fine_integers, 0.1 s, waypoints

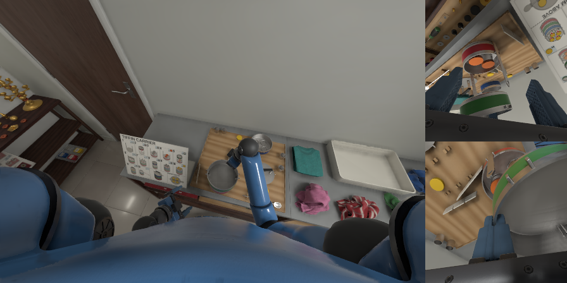R 418 -71 251, 13 19 -97, -82 57 0, 4. L 233 148 241, 59 -32 -74, 76 52 38, 94. Base. Camera 101 5 940, 55 4 -84, 7 -100 0
41842,-7065,25085,-13579,25973,1606,379,23337,14776,24126,12635,20477,484,9400,0,0,0

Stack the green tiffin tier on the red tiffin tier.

42399,-7118,22904,-13438,25982,1615,0,23269,14757,24088,12619,20545,521,9400,51,-17,-4
